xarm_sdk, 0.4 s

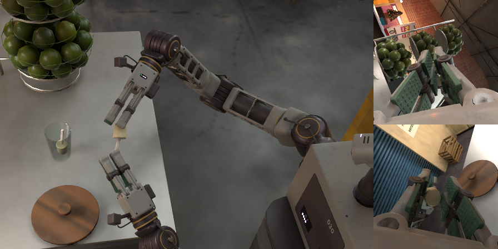R 615 -264 272, 58 73 -37, 8 -50 -86, 28. L 638 -171 227, 42 -79 45, -14 43 89, 6. Camera 683 498 1190, -20 -61 -77, -98 18 11
right.set_servo_cartesian([615.3, -263.7, 272.3, -113.1, -20.2, -30.0])
right.set_gripper_position(210)
left.set_servo_cartesian([637.7, -171.3, 227.4, 63.4, 4.0, 25.8])
left.set_gripper_position(49)

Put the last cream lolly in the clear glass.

right.set_servo_cartesian([615.3, -263.5, 272.4, -113.1, -20.2, -30.1])
right.set_gripper_position(126)
left.set_servo_cartesian([637.8, -172.0, 227.3, 63.4, 4.0, 25.8])
left.set_gripper_position(270)
